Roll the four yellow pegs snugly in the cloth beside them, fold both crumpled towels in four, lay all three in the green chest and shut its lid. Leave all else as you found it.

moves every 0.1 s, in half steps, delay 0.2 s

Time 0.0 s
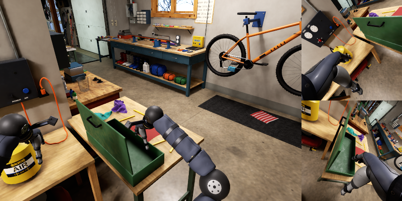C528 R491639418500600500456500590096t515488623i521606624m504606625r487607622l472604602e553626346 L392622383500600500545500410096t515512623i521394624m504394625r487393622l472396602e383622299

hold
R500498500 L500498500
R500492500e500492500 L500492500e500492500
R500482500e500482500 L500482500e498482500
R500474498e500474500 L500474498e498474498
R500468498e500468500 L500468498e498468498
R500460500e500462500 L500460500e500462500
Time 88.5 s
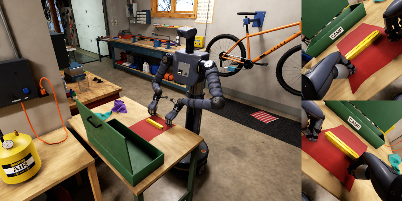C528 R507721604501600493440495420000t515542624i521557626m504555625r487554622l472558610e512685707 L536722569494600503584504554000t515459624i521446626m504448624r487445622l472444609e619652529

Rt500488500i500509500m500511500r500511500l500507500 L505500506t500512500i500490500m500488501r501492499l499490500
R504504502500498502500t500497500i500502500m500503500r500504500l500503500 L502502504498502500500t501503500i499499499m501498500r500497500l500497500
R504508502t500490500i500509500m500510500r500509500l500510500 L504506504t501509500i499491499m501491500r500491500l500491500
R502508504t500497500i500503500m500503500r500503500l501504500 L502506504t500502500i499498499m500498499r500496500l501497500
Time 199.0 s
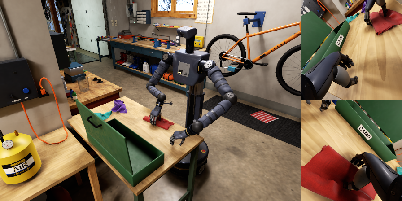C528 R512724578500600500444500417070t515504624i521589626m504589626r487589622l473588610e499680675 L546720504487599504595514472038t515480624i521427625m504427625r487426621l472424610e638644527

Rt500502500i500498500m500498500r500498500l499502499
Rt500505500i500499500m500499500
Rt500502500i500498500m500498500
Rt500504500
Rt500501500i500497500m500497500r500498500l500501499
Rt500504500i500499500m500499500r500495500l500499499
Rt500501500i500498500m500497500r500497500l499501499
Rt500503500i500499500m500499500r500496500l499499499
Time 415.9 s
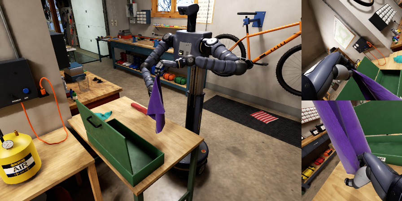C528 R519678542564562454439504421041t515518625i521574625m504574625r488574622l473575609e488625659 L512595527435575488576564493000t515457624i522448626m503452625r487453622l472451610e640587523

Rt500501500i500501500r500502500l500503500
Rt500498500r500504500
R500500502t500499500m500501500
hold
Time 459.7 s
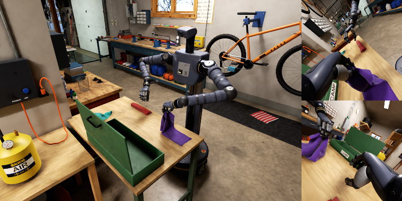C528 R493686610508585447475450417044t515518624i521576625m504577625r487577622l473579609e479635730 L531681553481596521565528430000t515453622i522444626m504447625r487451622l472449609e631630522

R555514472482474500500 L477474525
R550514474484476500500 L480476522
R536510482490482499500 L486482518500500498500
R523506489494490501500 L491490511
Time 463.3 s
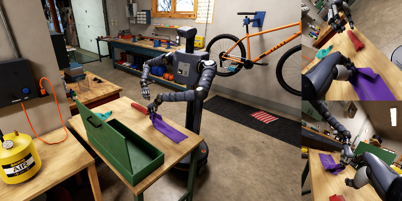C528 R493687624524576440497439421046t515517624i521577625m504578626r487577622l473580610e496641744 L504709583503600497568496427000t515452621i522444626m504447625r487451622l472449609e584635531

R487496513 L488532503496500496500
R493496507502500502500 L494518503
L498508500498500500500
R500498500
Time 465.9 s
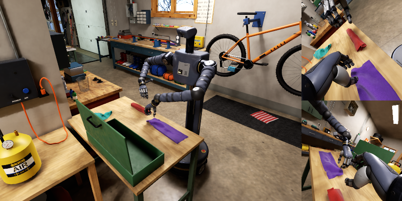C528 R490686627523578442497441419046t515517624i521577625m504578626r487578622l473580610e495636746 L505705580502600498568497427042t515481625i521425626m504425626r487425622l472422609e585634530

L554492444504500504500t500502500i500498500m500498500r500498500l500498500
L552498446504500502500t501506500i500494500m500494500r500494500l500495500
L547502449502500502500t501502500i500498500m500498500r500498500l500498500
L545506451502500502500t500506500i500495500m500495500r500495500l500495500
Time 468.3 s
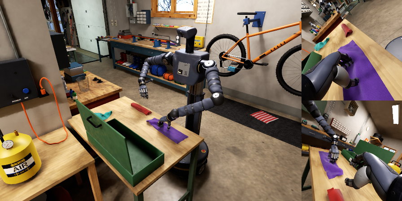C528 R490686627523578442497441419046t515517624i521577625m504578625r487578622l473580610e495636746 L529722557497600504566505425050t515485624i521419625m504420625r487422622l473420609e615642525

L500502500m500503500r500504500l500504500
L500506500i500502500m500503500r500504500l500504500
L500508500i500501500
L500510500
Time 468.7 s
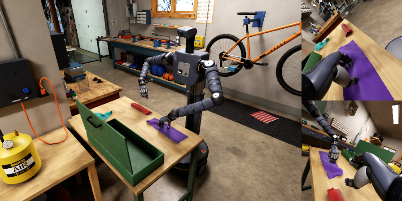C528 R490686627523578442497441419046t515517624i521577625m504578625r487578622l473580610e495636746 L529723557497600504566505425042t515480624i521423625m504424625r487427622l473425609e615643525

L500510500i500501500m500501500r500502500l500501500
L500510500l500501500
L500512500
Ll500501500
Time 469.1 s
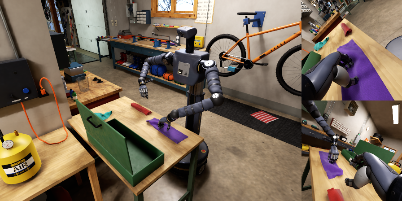C528 R490686627523578442497441419046t515517624i521577625m504578626r487578622l473580610e495636746 L528724557496600503567505425041t516481624i521424625m504426625r487430622l473428609e615644526

hold
L502510500
Lt499501500r500499500l500499500
L502508500t499502500i500498500m500498500r500495500l500496500
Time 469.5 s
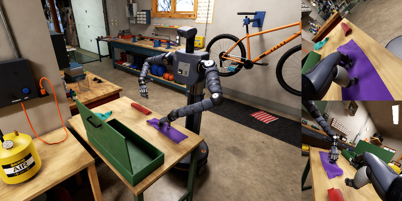C528 R490686627523578442497441419046t515517624i521577625m504578625r487578622l473580610e495636746 L528724557497600503567504426041t516481624i521424625m504426625r487430622l473428609e614644526

Lt499504500i500497500m500495500r500492500l500492500
Lt499505501m500495500r500492500l500492500
L502508500t499505501l500494500
Lt499506501
Lt499502501i500502500m500502500r500501500l500501500
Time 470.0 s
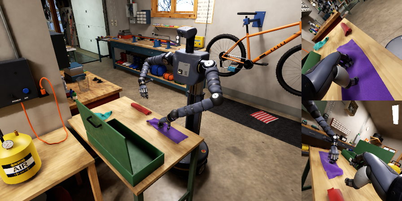C528 R490686627523578442497441419046t515517624i521577625m504578625r487577622l473580610e495636746 L528724557497600503567505425045t516482624i521422625m504422625r487422622l473420609e614644526

Ll500502500
Lt499500500i500501500m500500501r500505500l500506500
Lt500489499i500505500m500502500r500505500
Lt501479496i500510499m500505499l500504500
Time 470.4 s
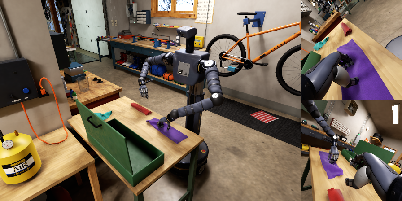C528 R490686627523578442497441419046t515517624i521577625m504578626r487578622l473580610e495636746 L528724557497600503567505425044t516482624i521423625m504423625r487423622l473421609e614644526

Lt501475494i500512498m500507498r500503500l500502500
Lt502477493i500513497m500508498r500505500l500504500
L500504502502500500500t500492498i500507499r500506500l500506500
L502504502t499503502i500502500m500503500r500506500l500506500
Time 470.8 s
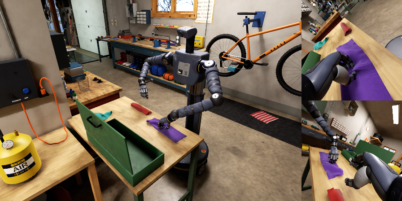C528 R490686627523578442497441419046t515517624i521577625m504578625r487578622l473580610e495636746 L528725557497600504566505425011t517458619i521435624m504429624r487429622l473426609e614644526

L502506500t499508504i500499501m500502501r500505500l500506500
L502510500t499509503i500498501r500504500
L502514500t499507502i500497501l500503500
Lt499508502m500500501r500502500
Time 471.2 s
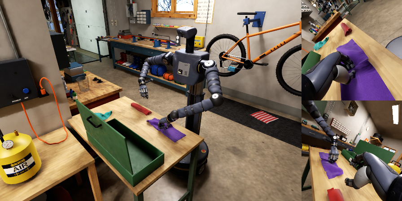C528 R490686627523578442497441419046t515517624i521577625m504578625r487578622l473580610e495636746 L528725557496600504567506426010t516461621i521438623m504433624r487436622l472434609e614644526

L504512500t499508503i500496502
Lt499508503i500496502m500499501r500500499
L504512498t499510503i500495501m500498501r500497500l500497500
Lt499513503i500493501m500497501r500493500l500494500
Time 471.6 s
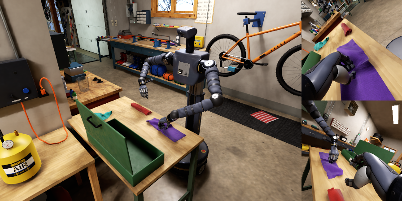C528 R490686627523578442497441419046t515517624i521577625m504578626r487578622l473580610e495636746 L528725557496600504567506426012t516462622i521437624m504433624r487437621l472435609e614645526

Lt500514503i500493501m500497501r500493500l500493500
L504512498t500516503i500494501m500497501
Lt500517503i500495501m500497501r500498500
L506512497t499517503
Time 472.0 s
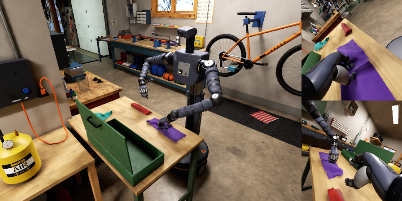C528 R490686627523578442497441419046t515517624i521577625m504578625r487578622l473580610e495636746 L528725557496600504567506426022t516467622i521431625m504431625r487430621l472428609e614644526

Lt499518503
Lt500505502i500501500m500501500r500506500l500506500
L506514497t500496500i500505499m500503499
L506512497t501488497i500509498m500505498
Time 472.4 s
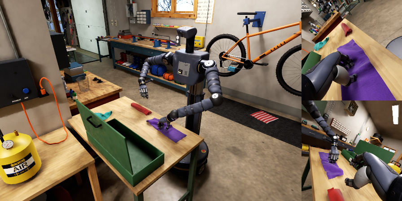C528 R490686627523578442497441419046t515517624i521577625m504578625r487578622l473580610e495636746 L528724557496600504567505426028t515472623i521428626m504429626r487431622l472429609e614644526

Lt501486496i500509498m500505498
Lt502481493i500510497m500506498r500501500l500501500
Lt502486495i500508498r500501500l500502500
L502508500t502487495i500509498m500505499r500502500
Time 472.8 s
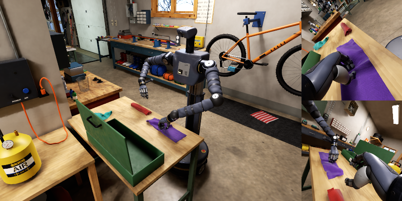C528 R490686627523578442497441419046t515517624i521577625m504578626r487578622l473580610e495636746 L528725557497600504567505426003t516455619i521439623m504436623r487436621l472434609e614644526

L504508500i499509498m500504500r500502500l500502500
L504510500t501490496m500504500r500503500l500502500
Lt501493498i500507498r500503500l500503500
Lt500497499i500505499m500502500r500503500l500503500
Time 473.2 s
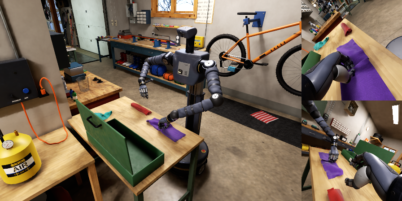C528 R490686627523578442497441419046t515517624i521577625m504578625r487578622l473580610e495636746 L528725557496600504567506426001t516455619i520439624m504439624r487439621l472436609e614645526

L502512500t500501501i500503500
Lt500498500i500505499
Lt500496499m500502500r500501500l500501500
L504512498t501488495i500509497m500504499r500501500
Lt502483492i499512496m500506498l500501500
L504510498t502483492r500501500
Lt502483492i499513496l500501500
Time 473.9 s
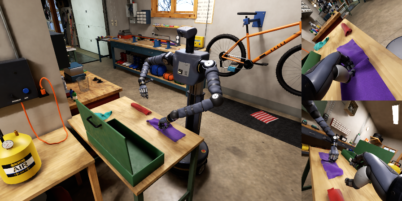C528 R490686627523578442497441419046t515517624i521577625m504578626r487578622l473580610e495636746 L528725557496600505566506426000t516455620i520440624m504440624r487442621l472440609e614645526

Lm501506498r500501500
Lt502482491i500514495r500501500l500501500
Li500515495m501507498r500502500l500501500
Ll500501500
Ll500501500
Lt502481491l500501500
Lm500507497r500501500l500501500
hold
L504512500i499516494l500501500
Lt502480490
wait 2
L500498498m500508497
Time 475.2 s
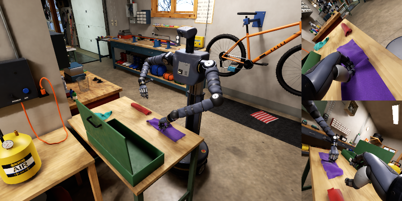C528 R490686627523578442497441419046t515517624i521577625m504578625r487578622l473580610e495636746 L528725557496600505567506426000t516455621i520440625m504441624r487445622l472443609e615645526

L502492498
L500482500r500501500
L500472502l500501500
L500464502
L500462502500502500500
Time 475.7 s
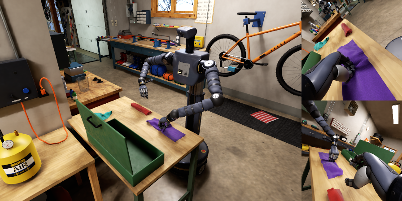C528 R490686627523578442497441419046t515517624i521577625m504578626r487578622l473580610e495636746 L528722557497600504566505425000t516454621i520440625m504442624r487445622l472443609e615643525

L498464502
L498468500
L500478500m501507497
L500486500
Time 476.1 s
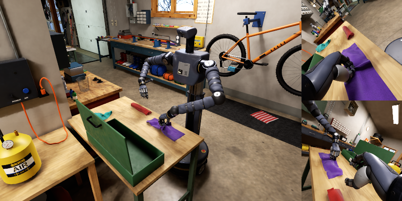C528 R490686627523578442497441419046t515517624i521577625m504578625r487578622l473580610e495636746 L528714557497600504566505425000t516454621i520440625m504442624r487446622l472444609e616639524

hold
hold
L500500502
hold
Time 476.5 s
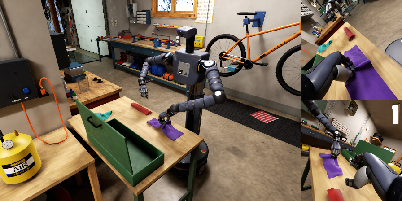C528 R490686627523578442497441419046t515517624i521577625m504578625r487577622l473580610e495636746 L528712557497600504566505425000t516454621i520440625m504442624r487446622l472444609e617638523

L500500500498500500500
hold
hold
L500496502
L500488502
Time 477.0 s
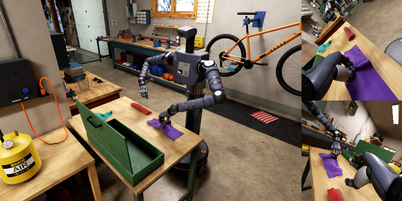C528 R490686627523578442497441419046t515517624i521577625m504578625r487578622l473580610e495636746 L528712557497600503566505425000t516454621i520440625m504442624r487446622l472444609e617638523

L500478500e499482494
L498470500
L498464502
L498462504
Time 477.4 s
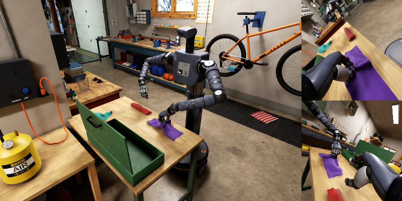C528 R490686627523578442497441419046t515517624i521577625m504578625r487578622l473580610e495636746 L528708558497600503566505425000t516454621i520440625m504442624r487446622l472444609e617635522

L498460502
L498460502
L498460502
L498460502
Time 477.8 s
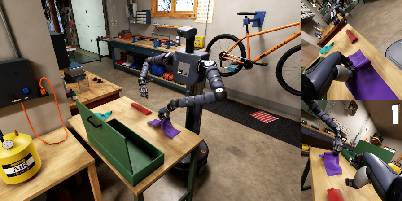C528 R490686627523578442497441419046t515517624i521577625m504578625r487578622l473580610e495636746 L528700558497600503566505425000t516454621i520440625m504442624r487446622l472444609e617632521

L498462502
L498466502
L500476502i500516494
L500486500
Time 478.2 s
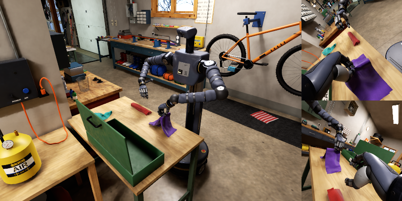C528 R490686627523578442497441419046t515517624i521577625m504578626r487578622l473580610e495636746 L527691559497600503566505425000t516454621i520440625m504442624r487446622l472444609e618628521

L500494500
Lt503480490r500501500
hold
L500500500
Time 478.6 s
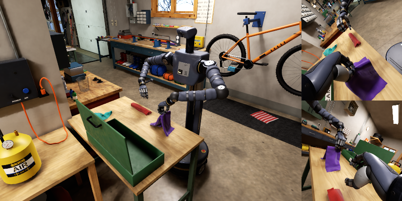C528 R490686627523578442497441419046t515517624i521577625m504578625r487578622l473580610e495636746 L527689559497600503566505425000t516454621i520440625m504442625r487446622l472444609e618628520

Li500517494
hold
L500498500
L500490500m500508497l500501500
L500476500t502479489e502486498
L500454500e504476496
L500436500i500517493r500501500e505466493
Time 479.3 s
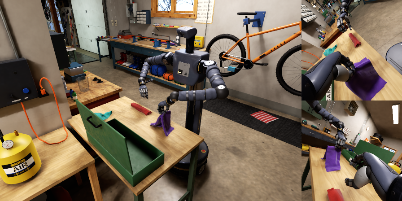C528 R490686627523578442497441419046t515517624i521577625m504578625r487578622l473580610e495636746 L527686559497600503566505425000t516454621i520441625m504443625r487446622l472445609e618626520

L502428500
L502430500502500500500
L500446498
L500466498
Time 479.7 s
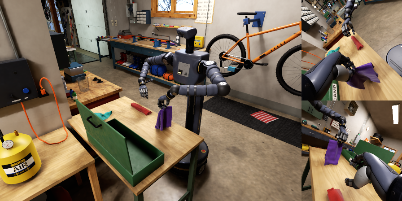C528 R490686627523578442497441419046t515517624i521577625m504578625r487578622l473580610e494636746 L527672559497600504566505425000t517454621i522441625m504444624r487447622l472445609e619620519

hold
L500496500
hold
hold
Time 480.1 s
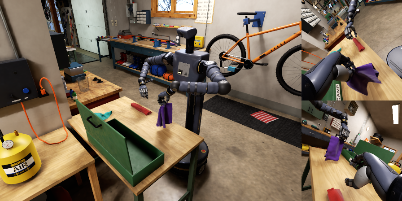C528 R490686627523578442497441419046t515517624i521577625m504578626r487578622l473580610e494636746 L527668558497600504566505425000t517454621i522441625m504445624r487447622l472445609e619618519

hold
hold
hold
hold
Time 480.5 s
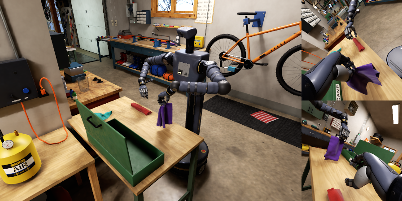C528 R490686627523578442497441419046t515517624i521577625m504578625r487577622l473580610e494636746 L527667558497600504566505425000t517454621i522441625m504445624r487447622l472445609e619618519

hold
hold
hold
hold
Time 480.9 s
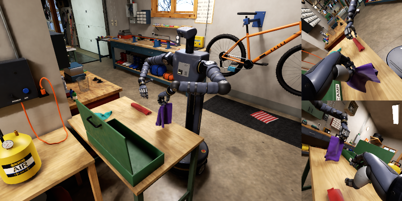C528 R490686627523578442497441419046t515517624i521577625m504578625r487578622l473580610e494636746 L527668558497600504566505425000t517454621i522441625m504445624r487447622l472445609e619618519

hold
hold
hold
hold
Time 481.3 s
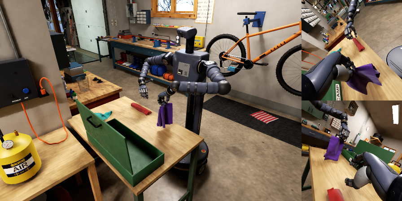C528 R490686627523578442497441419046t515517624i521577625m504578626r487578622l473580610e494636746 L527668558497600504566505425000t517454621i522441625m504445624r487447622l472445609e619618519

hold
hold
hold
hold
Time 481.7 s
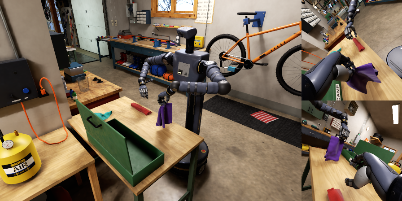C528 R490686627523578442497441419046t515517624i521577625m504578625r487578622l473580610e494636746 L527668558497600504566505425000t517454621i522441625m504445624r487447622l472445609e619618519

hold
hold
hold
hold
